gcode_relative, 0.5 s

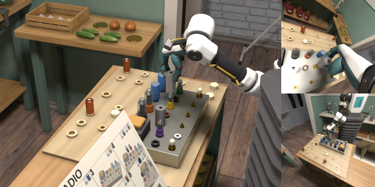R 358 -331 189, 0 0 -100, 56 -83 0, 25, tips 15 26 124, 24 66 125, 6 66 125, -10 43 56, -22 42 51. Base. Camera 483 873 882, -2 -85 -53, -100 2 0

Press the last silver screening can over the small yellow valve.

G91 G1 X-2.5 Y0.9 Z-19.5 A-0.5 B-1.5 C0.0 S9.6
M100 (thumb) 1.8 11.2 -5.0
M100 (index) -1.6 -6.7 -2.3
M100 (middle) -0.7 -5.4 -2.1
